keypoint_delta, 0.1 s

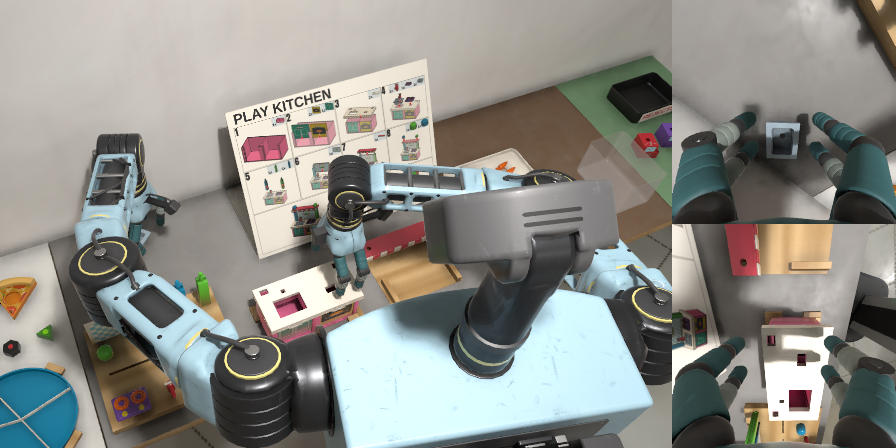R 75 998 660, -1 100 -1, 44 0 -90, 82, tips 19 -48 131, 19 50 131, -19 50 131, -19 -51 131. L -297 1059 756, 0 100 0, -32 0 -95, 58, tips 19 37 131, 19 -37 131, -19 -37 131, -19 37 131. Base. Camera 1109, 6 80 60, 100 -7 0

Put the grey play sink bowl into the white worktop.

R556503549511500482493500519t500512500i500488500m500489500r500511500 L479500509498501496504501503t500500500i500500500m500500500r500500500 B500500500
